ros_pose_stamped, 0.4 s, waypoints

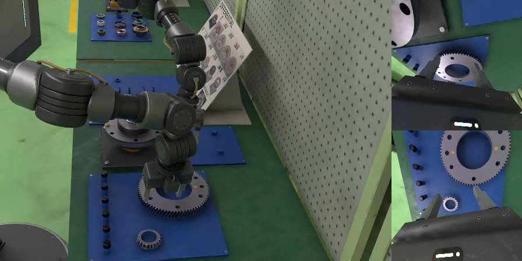R 608 -207 116, -16 28 -95, 87 49 -1, 76. L 602 35 96, -3 -34 -94, 100 -7 0, 75. Base. Camera 798 -1209 987, -10 83 -55, 98 18 9
right_pose: {position: {x: 0.6080, y: -0.2068, z: 0.1159}, orientation: {x: -0.499, y: -0.851, z: -0.081, w: 0.144}}
right_gripper: {position: 0.0760}
left_pose: {position: {x: 0.6018, y: 0.0345, z: 0.0956}, orientation: {x: 0.720, y: 0.672, z: -0.128, w: 0.118}}
left_gripper: {position: 0.0746}
base: {forward: 0.0000, left: 0.0000, turn_left: 0.000}

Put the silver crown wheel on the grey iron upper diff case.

right_pose: {position: {x: 0.6235, y: -0.1964, z: 0.0789}, orientation: {x: -0.671, y: -0.717, z: -0.128, w: 0.138}}
left_pose: {position: {x: 0.6089, y: 0.0308, z: 0.0782}, orientation: {x: 0.678, y: 0.710, z: -0.132, w: 0.136}}
base: {forward: 0.0001, left: 0.0000, turn_left: -0.001}
